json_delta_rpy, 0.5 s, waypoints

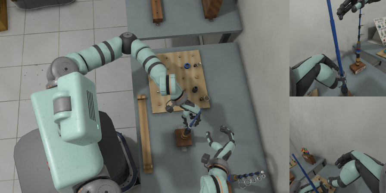R 517 -175 410, 4 87 -50, 100 -5 -1, 38, tips 13 14 104, 18 65 105, 3 65 106. L 489 -94 261, -21 -54 -82, -93 36 0, 12, tips 13 -22 104, 12 -56 106, 6 -37 57. Base. Camera 225 -274 1305, 12 32 -94, 93 -37 0

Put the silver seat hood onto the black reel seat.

{"right": {"position": {"x": 0.0, "y": 0.2, "z": 0.0}, "thumb": {"thumb_x": 0.1, "thumb_y": -0.3, "thumb_z": 0.0}, "index": {"index_x": 0.0, "index_y": 0.1, "index_z": 0.0}, "middle": {"middle_x": 0.0, "middle_y": 0.1, "middle_z": 0.0}}, "left": {"position": {"x": -0.5, "y": 0.4, "z": -40.5}, "rotation": {"roll": 0.0, "pitch": -0.1, "yaw": 0.0}, "grip": 0.00, "thumb": {"thumb_x": 0.2, "thumb_y": -4.8, "thumb_z": -0.9}, "index": {"index_x": 0.6, "index_y": 5.2, "index_z": -1.0}, "middle": {"middle_x": -0.1, "middle_y": 0.0, "middle_z": 0.5}}}
